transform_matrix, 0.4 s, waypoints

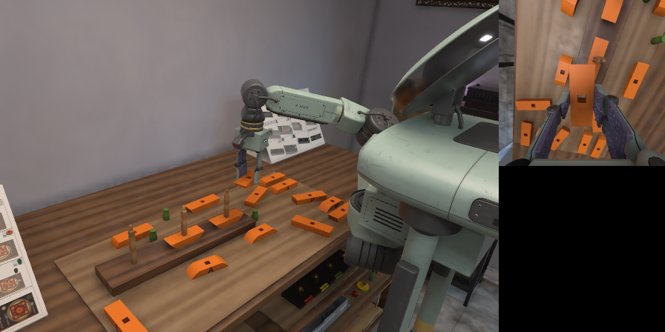R 637 -22 184, 0 -1 -100, 97 25 0, 37. Base. Camera -35 686 654, 63 -66 -41, -71 -71 6
matrix: -0.248 0.969 0.001 0.637 0.969 0.248 -0.006 -0.022 -0.006 -0.001 -1.000 0.184; gripper: 0.037
base: 0.000 0.000 0.000

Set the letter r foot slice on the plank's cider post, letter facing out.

matrix: -0.136 0.991 -0.004 0.649 0.991 0.136 0.005 0.123 0.005 -0.003 -1.000 0.218; gripper: 0.027
